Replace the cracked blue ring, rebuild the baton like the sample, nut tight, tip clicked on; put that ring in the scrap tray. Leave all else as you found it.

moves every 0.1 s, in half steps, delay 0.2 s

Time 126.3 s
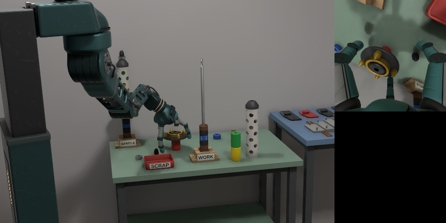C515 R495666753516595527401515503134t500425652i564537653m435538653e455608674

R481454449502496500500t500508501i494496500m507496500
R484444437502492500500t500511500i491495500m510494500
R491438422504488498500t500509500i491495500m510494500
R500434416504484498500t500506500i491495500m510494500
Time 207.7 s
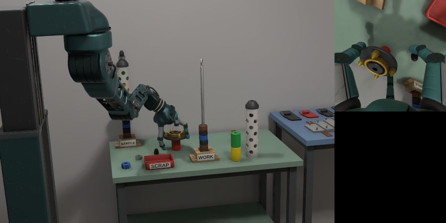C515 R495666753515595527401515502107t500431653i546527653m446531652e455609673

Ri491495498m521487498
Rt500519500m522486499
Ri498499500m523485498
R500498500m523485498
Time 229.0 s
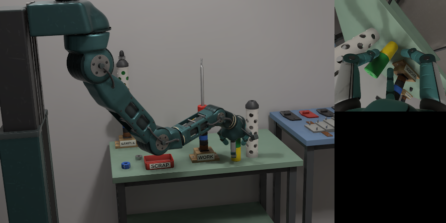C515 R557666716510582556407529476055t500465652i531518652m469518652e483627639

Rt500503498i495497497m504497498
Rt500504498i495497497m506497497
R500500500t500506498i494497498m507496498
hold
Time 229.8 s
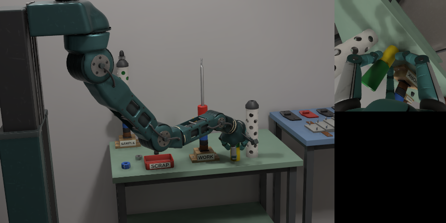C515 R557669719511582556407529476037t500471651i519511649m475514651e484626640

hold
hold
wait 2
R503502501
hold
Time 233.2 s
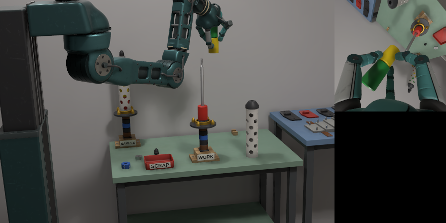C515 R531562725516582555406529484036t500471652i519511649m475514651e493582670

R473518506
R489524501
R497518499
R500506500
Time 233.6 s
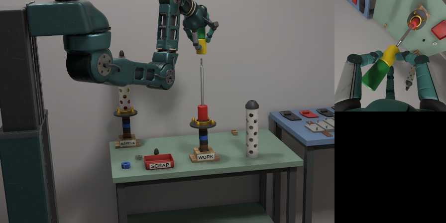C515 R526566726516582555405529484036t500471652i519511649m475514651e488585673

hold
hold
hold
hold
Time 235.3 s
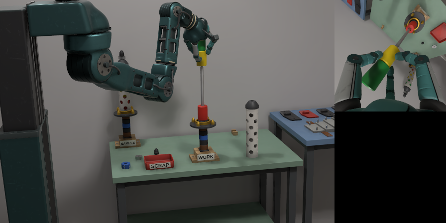C515 R526580725516582555405528484036t500471652i519511649m475514651e485596669

R500558500
R500558500
R500562500
R498566501
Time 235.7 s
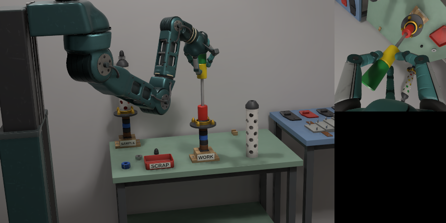C515 R526590726516582555405529484036t500471652i519511649m475514651e482605665

R499574498
R499578498t500505499m506495498
R500566500
R500548500
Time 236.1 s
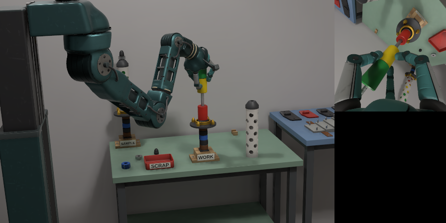C515 R526605725516582555405528484036t500471652i519511649m475514651e478616658

R500532500
R500526500t500504499m504496498
R500514500t500501500m502499500
Rt500499500m499500500
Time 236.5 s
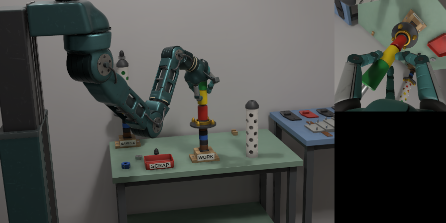C515 R526614726516582555405528484036t500471652i519511649m475514652e476620655

Rt500499500i501501500m499501500
R500502500t500498500i502501500m498501500
Rt500498500i503502500m498501500
Rt500494500i508504501m495503500
Ri509505502
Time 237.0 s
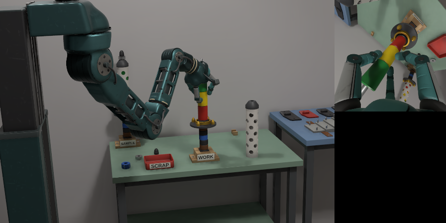C515 R526614726516582555405529484041t500468652i520512649m473516652e475621654

Ri509505502
hold
Ri504502501m499501500
hold
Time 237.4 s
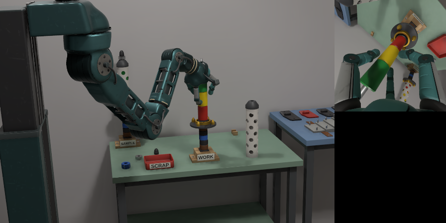C515 R526614726516582555405528484055t500463652i529517651m469518652e475621654

hold
R494488481t500494500i506503501m495503501
R489476460500502500500m494503500
R493466442502502499500t500495500i505503500
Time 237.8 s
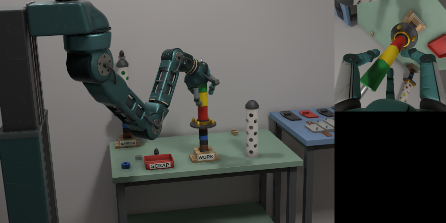C515 R526614724516582555405529484060t500462652i533519652m467519652e475621654

R504462434502504499500m498501500
R532464430502506499500
R560472435502510499500
R583492456503514501500
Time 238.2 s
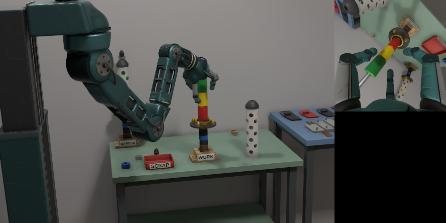C515 R527606711518581556405530488070t500457652i538522652m463522652e479621651

R593510482504514500500
R595530511503512498500
R592542529503512498500
R588548538503512498500
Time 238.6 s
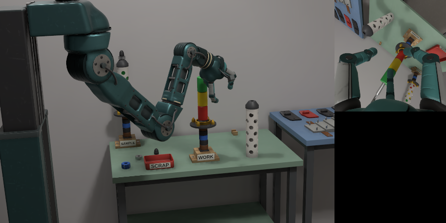C515 R546607706523580556405530497070t500457652i538522652m463522652e486619647

R583546541505512497500
R567538534503510496500
R547526522503506496500
R523512512
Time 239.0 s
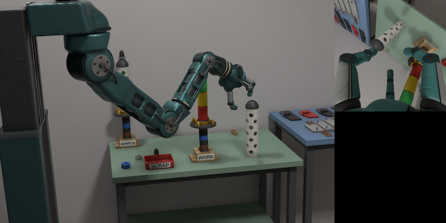C515 R563617714528579555405530505070t500457652i538522652m463522652e490616648

R507506505502502499500
hold
hold
hold
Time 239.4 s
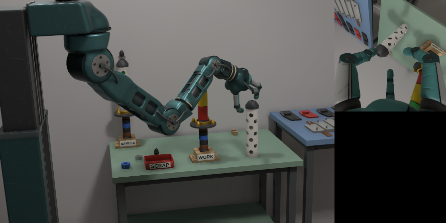C515 R566618715530578556405531507070t500457652i538522652m463522652e491615648

hold
R507516512
R514534524
R519546533
R520548535
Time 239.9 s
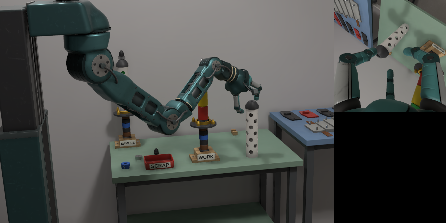C515 R567622718530578555405531507070t500457652i538522652m463522652e491615649

R520548535
R519546533t500503500i498499500m502499500
R515542531t500508500i493496500m507496500
R512536525t500512500i490494500m510494500
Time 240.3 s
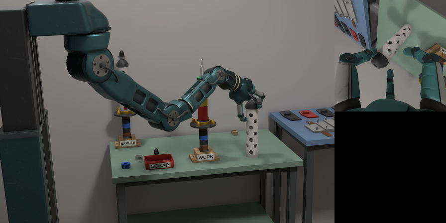C515 R572632725529578555405531507069t500457652i538522652m463521652e491612651

R506522515t500507500i493496500m506496500
R503506505t500504499i496497499m505497499
Rt500506498i494496498m509495497
Rt500507497i493496497m510494496
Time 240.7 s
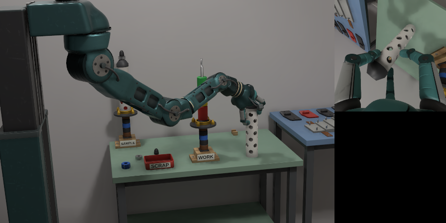C515 R573637729530578556405531507053t500465653i529517652m469518653e492609653

Rt500509498i493496498m511494497
hold
hold
hold
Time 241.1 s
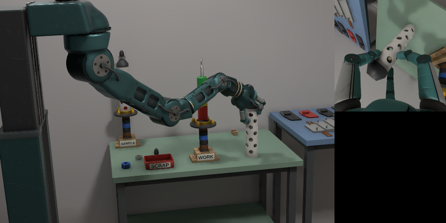C515 R573637729530578556405531507045t500466652i521512649m470517652e492609653

R500482500
R498458501
R491428500500496500500
R480408497500492500500
R473394497500490500500
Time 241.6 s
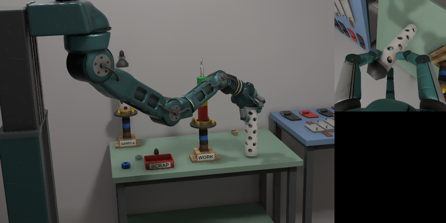C515 R573632729529578555405531507045t500467653i520512649m470517652e493608654

R468388495500488500500
R466388496500486500500
R466386496500486500500
R464386497500486500500
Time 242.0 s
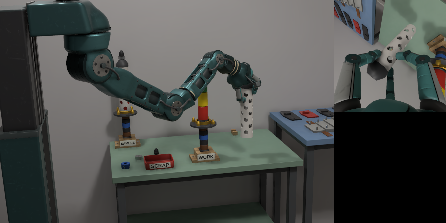C515 R567610728525578557405531499045t500467653i520512649m470517652e495603656

R464386497500488500500
R466388496500488500500
R466388496500486500500
R466388496501486502500
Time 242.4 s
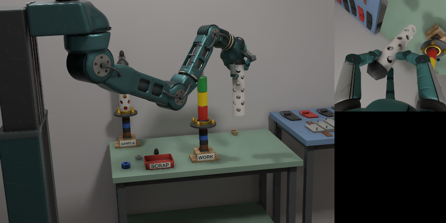C515 R558584727520578560406532489045t500467653i520512649m470517652e498593660

R465388494501488502500
R465386494500488500500
R464386497500486500500
R464388497500486500500
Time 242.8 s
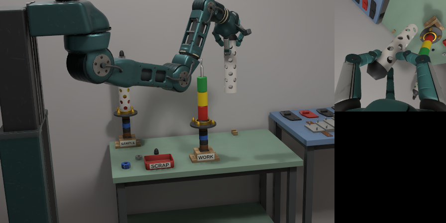C515 R551560727514578561407531481045t500467653i520512649m470517652e502577664

R466390496500488500500
R466392496502488499500
R463400495503488501500
R456424495501488502500
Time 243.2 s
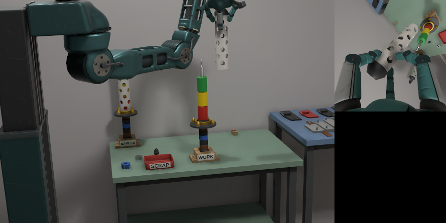C515 R545540726509578562409531473045t500467653i520512649m470517652e503557665

R450452496500488500500
R444484495500490500500
R444508495502490499500
R457526497
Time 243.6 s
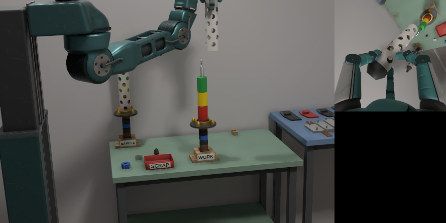C515 R533526725503578563412531465045t500467653i520512649m470517652e501549666

R476536498500496500500
R490550499
R497560499
R502564499
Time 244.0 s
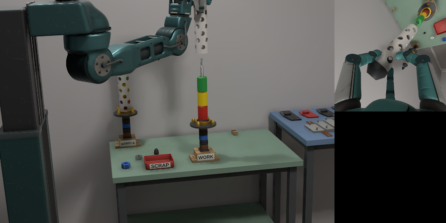C515 R527532725501578563413532462045t500467653i520512649m470517652e499558669

R502562499
R499556498
R499544498
R500524500
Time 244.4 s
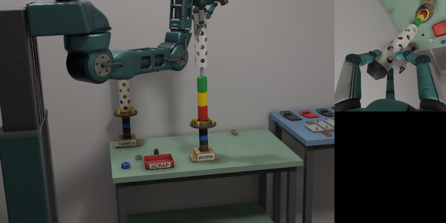C515 R527546725501578563413532462045t500467653i520512649m470517652e499571668

hold
R499498498
hold
hold
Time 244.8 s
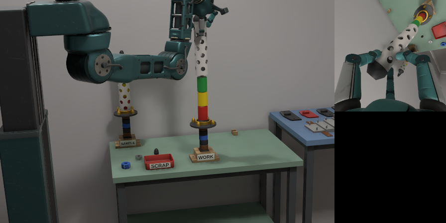C515 R527550725501578563413532462045t500467653i520512649m470517652e498574668

R500506504
R500514509m512495497
R501522506m512495497
R500528500m512495496
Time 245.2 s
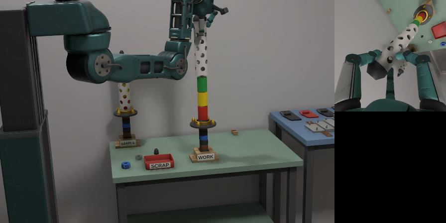C515 R527551725501578563413532462045t500467653i520512649m470517652e498575668

R501540493504500500500m512495496
R500554488507500501500m512495496
R502566487508500502500m511495496
R501572490m511495496
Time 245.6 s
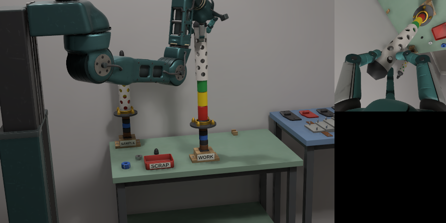C515 R527559725501577564413532462045t500467653i520512649m470517652e497584665

R502578495m511495496
R499580498m511495497
R499572498m511495497
R499562498m511495497
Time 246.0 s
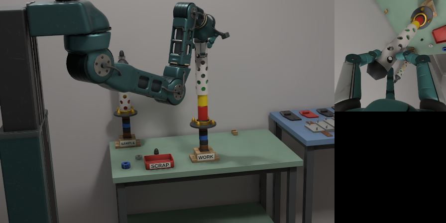C515 R527574724500575566413533463045t500467653i520512649m470517652e494599660

R499556498m511495497
R500554500m512495497
R500548500m512495497
R500540500m512495496
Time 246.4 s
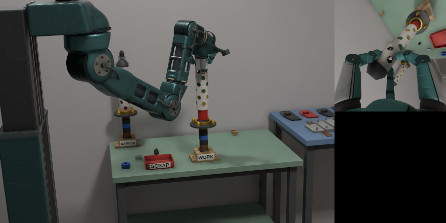C515 R527588724500575566413533463045t500467653i520512649m470517652e490609656

R499524498m512495496
Rm512495496
Rm511495496
Rm511495496
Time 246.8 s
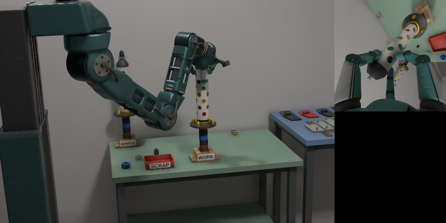C515 R527595724500575566413533463045t500467653i520512649m470517652e488613653

R500498500m511495497
R501500502m511495497
R499502503m511495497
R499508503m512495497
R500516500m512495497
R500520500m512495496
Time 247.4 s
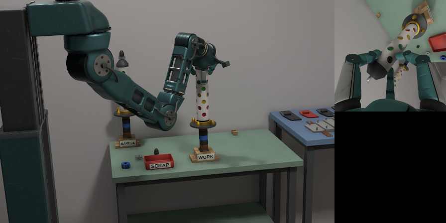C515 R527595724500575566413533463045t500467653i520512649m470517652e487614653

R500518500m512495496
R500510500m512495496
Rm511495496
Rm511495496
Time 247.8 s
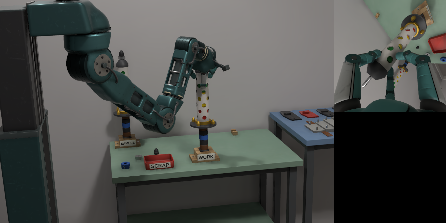C515 R527599724500575566413533463045t500467653i520512649m470517652e486616652

Rm511495497
Rm511495497
Rm511495497
Rm512495497
R498500501m512495497
Rm512495497
Rm512495496
Rm512496496
Rm512496496
Rt500504499m506498499
Rt500501500m500500501
Rt500499500i501501500m499500500
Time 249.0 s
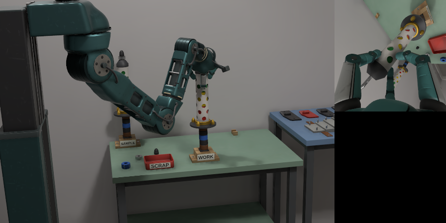C515 R527599724500575566413533463045t500466653i520512649m470517652e486616652

Rt500498500i502501500m499501500
R500502500i503502500m499501499
Rt500497499i503502500m498501499
Rt500492500i511507502m493504500
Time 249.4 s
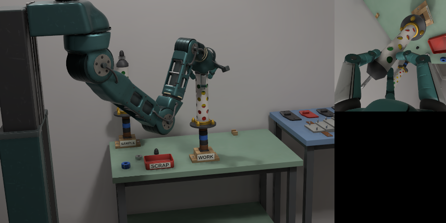C515 R527599724500575566413533463049t500464653i522512649m468518653e486616652

Ri513507502
Rt500496500i511506502m497502500
hold
Ri503502501
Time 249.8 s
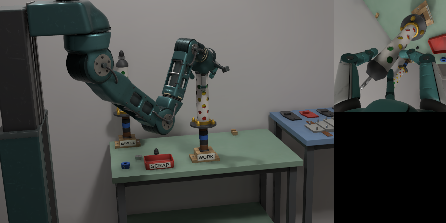C515 R527600724500575566413533463068t500457653i534520651m462522653e486616652

hold
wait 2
R499488478t500506500i495497500m505497500
R499478457t500511500i490494500m510494500
R493478447t500512500i490494500m510494500
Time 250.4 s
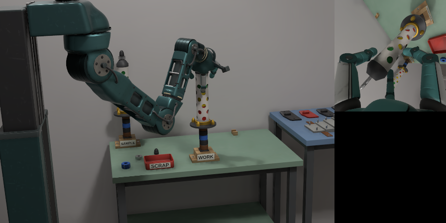C515 R527599724500575566413533463069t500457653i537521652m463521652e486616652

R484492451497502502500t500504499i495497499m505497499
R464520468489504501500t500514495i482490493m518490493
R446546485483506503500t500501500i499499500m501499500
R429566501479508503500t500511497i488493495m512493495
